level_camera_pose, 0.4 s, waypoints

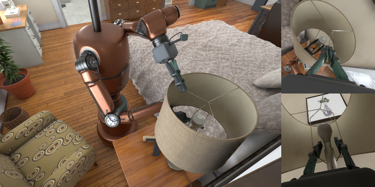R 256 607 349, 28 -64 -72, -93 1 -36, 52. L 168 405 416, 46 69 -56, -52 -31 -80, 3. Camera 1079, 0 73 68, 100 -1 0
R564652337528436428407501464052 L542601354546569444448469420003

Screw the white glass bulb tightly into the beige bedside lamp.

R564651338558436450435500424017 L542601354546569444448469420000
